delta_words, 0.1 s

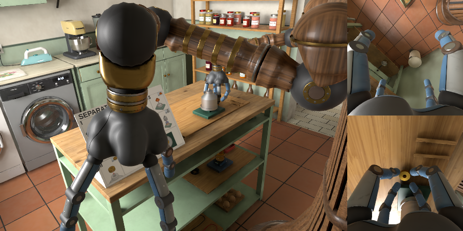R 224 625 1455, 0 100 0, 3 0 -100, 45, tips 0 -33 179, 33 0 179, 0 33 179, -32 0 179. L -105 334 359, -15 99 0, 69 10 72, 195, tips 0 110 179, 110 0 179, 0 -110 179, -110 0 179. Base. Camera 1491, -3 44 90, 100 6 0

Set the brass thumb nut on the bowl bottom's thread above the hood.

R right 1 down 18 away 1 tipaway 0 close 21t500512500i488500500m500488500r512500500 L right 0 tipaway 0 B500500500
